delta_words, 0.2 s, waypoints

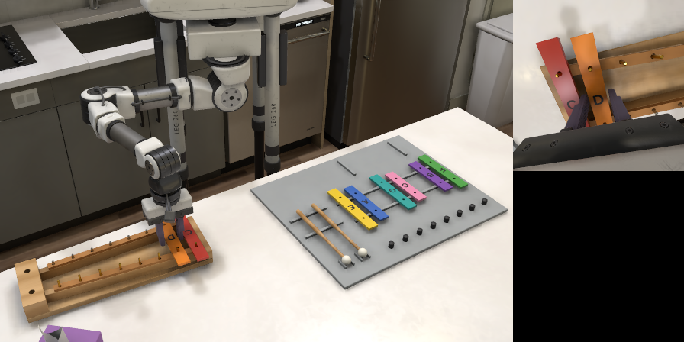R -212 981 1075, 0 100 -1, -90 -1 -43, 36. Base. Camera 1041, 0 59 81, 100 0 0

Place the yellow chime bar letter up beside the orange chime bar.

R up 9 tipaway 0 open 8
